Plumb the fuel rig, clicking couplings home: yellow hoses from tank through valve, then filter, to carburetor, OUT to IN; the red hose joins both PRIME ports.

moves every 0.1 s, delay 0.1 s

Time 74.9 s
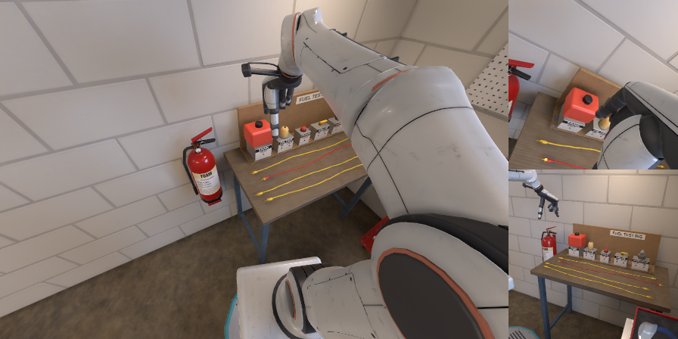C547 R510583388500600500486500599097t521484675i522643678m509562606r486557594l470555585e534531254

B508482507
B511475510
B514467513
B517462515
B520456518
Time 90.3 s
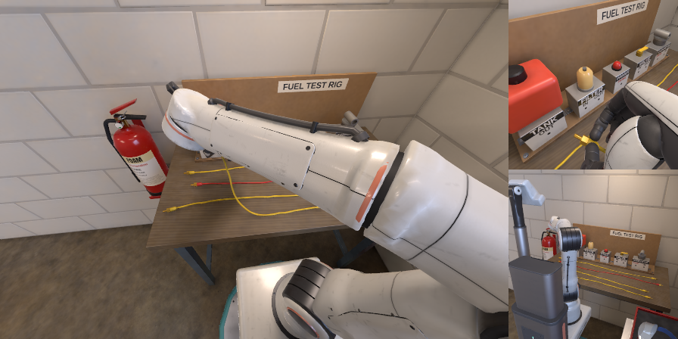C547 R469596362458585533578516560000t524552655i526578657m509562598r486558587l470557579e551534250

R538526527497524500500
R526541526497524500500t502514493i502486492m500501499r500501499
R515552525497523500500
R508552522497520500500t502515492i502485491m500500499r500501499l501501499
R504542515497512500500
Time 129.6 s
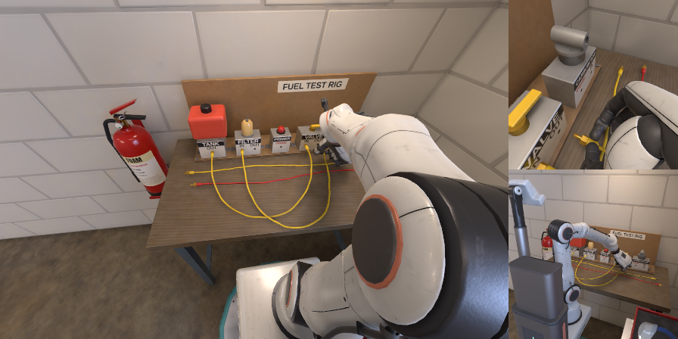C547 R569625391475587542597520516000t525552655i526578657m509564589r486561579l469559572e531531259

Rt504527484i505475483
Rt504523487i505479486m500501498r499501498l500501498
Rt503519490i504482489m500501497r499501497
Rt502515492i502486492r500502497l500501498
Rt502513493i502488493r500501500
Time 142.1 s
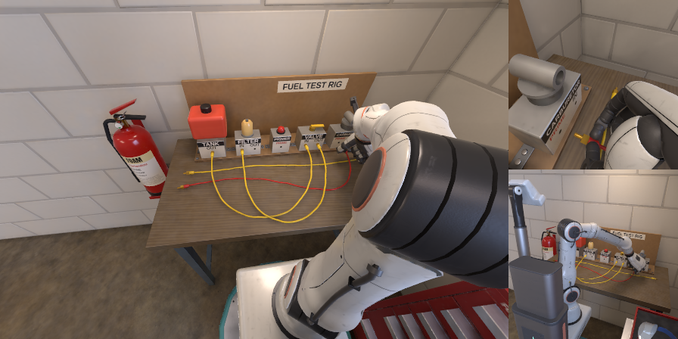C547 R594625395475587543597520516000t524553654i526578656m509565587r485561578l468560571e535531270

R500499501498500500500m500500501r500500501
R499498504494500500500
R497498508491500499500t502513494m500499502l501499501
R496498511489499499500t502515493i501484491m500499502r500500501l501499501
R497499512489499499500t503519491i502481489
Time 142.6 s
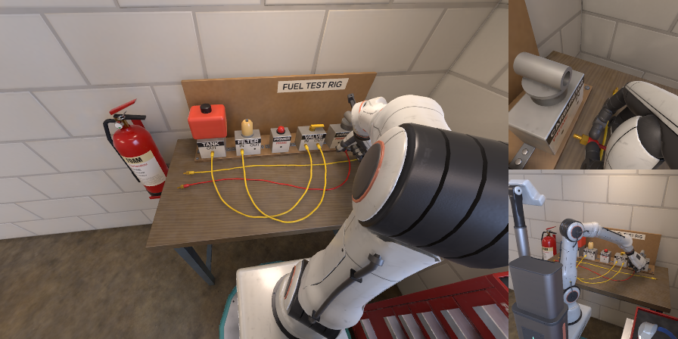C547 R594625396476590536597520514000t524553654i528579657m509565587r486562578l469560571e536531274

R498499510491500499500t504521489i505479487
R498499507494500500500t504524486i505477484
R498499505497499500500t505527484i506474482
R500500504t505528484i506473481
Rt504525486i505475483
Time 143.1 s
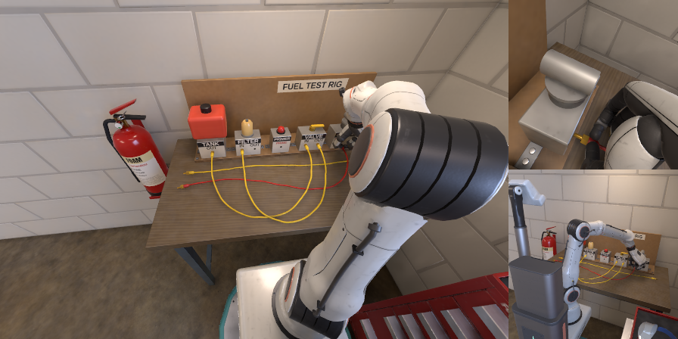C547 R592625400477595522597521512000t524553654i526578657m509564589r486561579l469559572e539533284

R500500502t504521488i505479486m500501499r499500499
R500501501t503517491i503482489m500501498r499501498l500501499
R500501502i504483489m500500499
R499500503t504519490i504480487r500501500l501500500
R498499504t504522488i504477485m500500501r500500501l501499501
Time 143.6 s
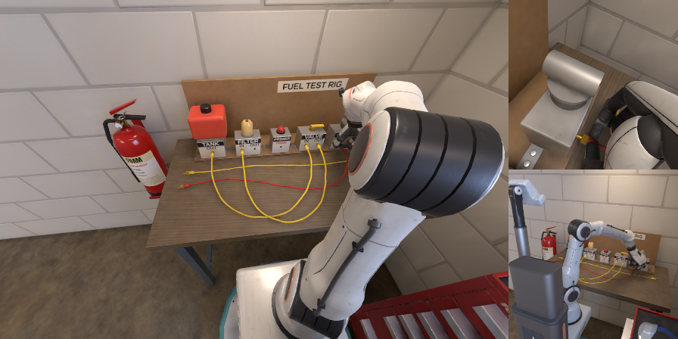C547 R593626401477595522597521512000t524554654i527579657m509565587r485562578l468560571e540533285

Rt505525486i506475483m500500501
R499499503t505528484i506473481
hold
hold
Ri506473480
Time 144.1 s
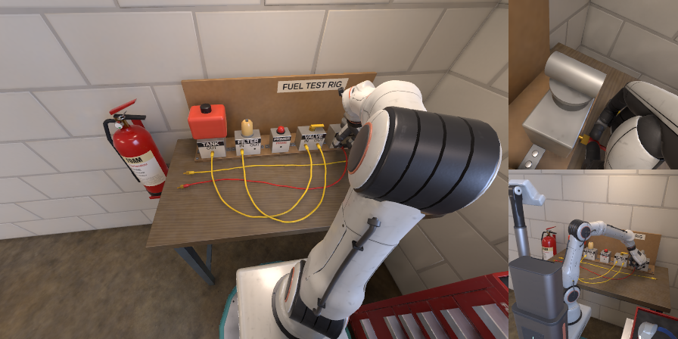C547 R593625402477595523597521512000t524554654i526579657m509564588r486562579l468559572e540533285

R499499502500501500500
R498498504498502500500
R497497507497503500500
R497498509498503499500
R496498510499502499500
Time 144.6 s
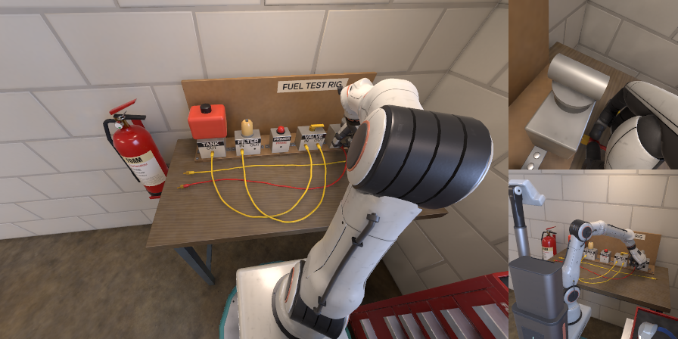C547 R592625403477595521597521508000t523554654i526579657m509564588r486562579l468559572e540534288

R496499511499502500500
R496499512
R497499510500500500500
hold
hold
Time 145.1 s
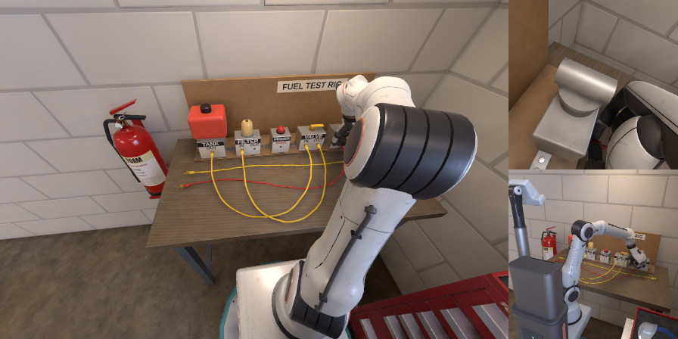C547 R592625405478595520598521504000t520554654i526579657m509564588r486562579l468559572e541535291

R499499502
R500500497
R500500497
hold
hold
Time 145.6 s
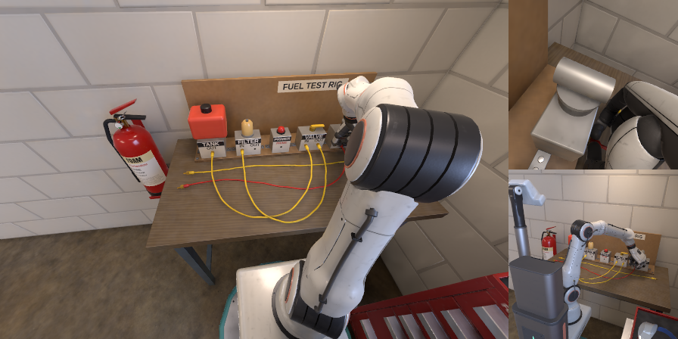C547 R592625404478595521598521505000t522554654i526579657m509564588r486562579l468559572e540534289

Rt504514493i503485492
R500500500t500501500i500499500
Rt499499500i499501500
R499500501t499498500i499502500
R499498500i499502500
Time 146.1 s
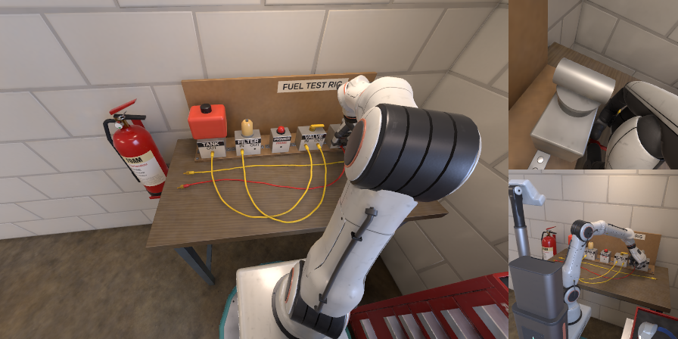C547 R592625404478595520598521505000t521552654i526580657m509564588r486562579l468559572e541534290

R500495498500501500500t500497500i499502500
R500492494500504500500t502492500i499509499m500498506r500498505l501498505
R500489491500509500500t502492500i499510499m500499508l500498504
R502483488501516500500t502494500i499506499m500499508r500497509l501497508
R504478486501523501500m500500509r500500506l501499504
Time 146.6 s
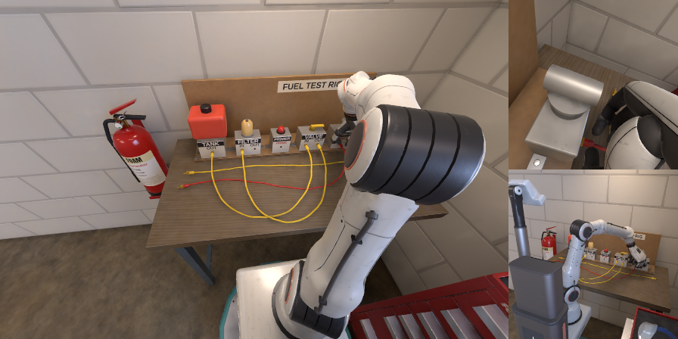C547 R593621402480595523598521495011t523544654i525590656m509563595r486560584l468557576e540534288

R507477485500526501500m500499508r500501505
R511478486499526501500m500499505r500500503l501500502
R516483487499525501500m500500503
R521488488500526501500r500499502l500500502
R524494491500527501500t501500500r500499502l500500503
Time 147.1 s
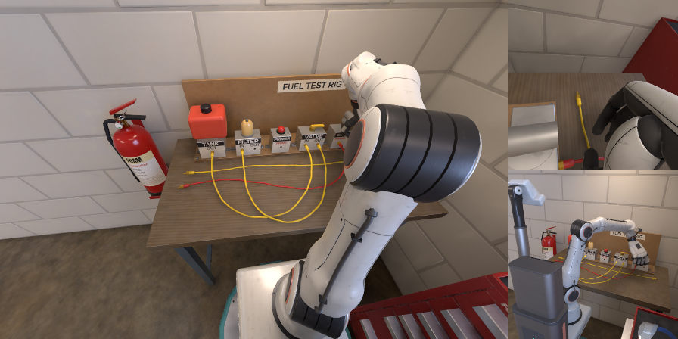C547 R599611395492595531584523451012t524542654i525591656m509562604r486559591l470556581e540534289

R526498493500526501500
R526503494500526501500r500499502
R526506494500526501500r500499501l501500501
R525510495500526500500
R522513496500526500500
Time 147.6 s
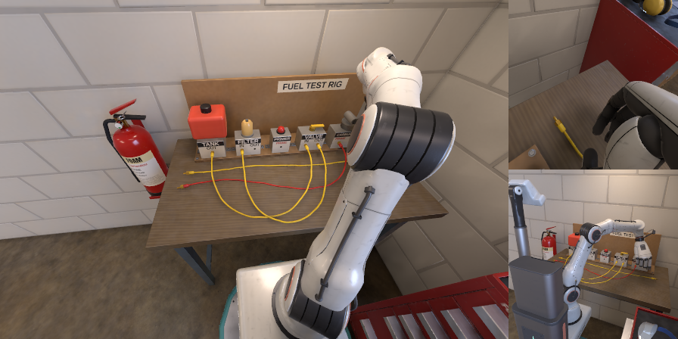C547 R614611392506594532550526417013t525542654i525591656m509562605r486557594l470556584e547539300

R518518497500526501500
R513521498500524501500
R508520498500516500500
R503516499500507500500
R500508498501502500500
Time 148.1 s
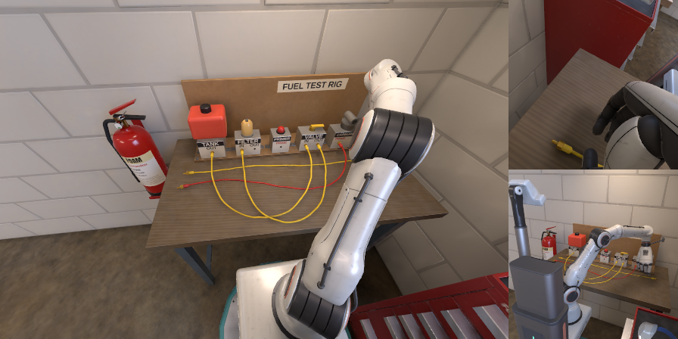C547 R622621391517595528514526404013t525542654i525591656m509562605r486557594l470556584e555548312

hold
hold
hold
R504503503499499500500
R509509506498499500500
